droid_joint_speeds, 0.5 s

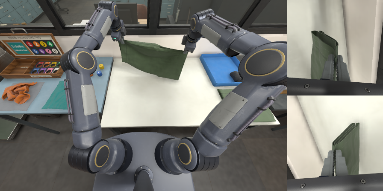R joints -1 29 8 70 -35 62 -62, 624 -266 1072, 41 -10 -91, -88 22 -42, 3. L joints -9 55 12 30 -29 75 -92, 729 141 1073, 41 -10 -91, 88 -22 42, 5. Torso joints 474. Base. Head 0 58. Camera 43 -1 1473, 53 0 -85, 0 -100 0

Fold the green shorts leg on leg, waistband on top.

[0.00, -0.12, -0.05, 0.41, -0.09, -0.28, 0.17, 1.00, 0.11, -0.26, -0.01, 0.67, 0.00, -0.41, 0.14, 0.98, 0.000, 0.000, 0.000, 0.000, 0.00, 0.00]
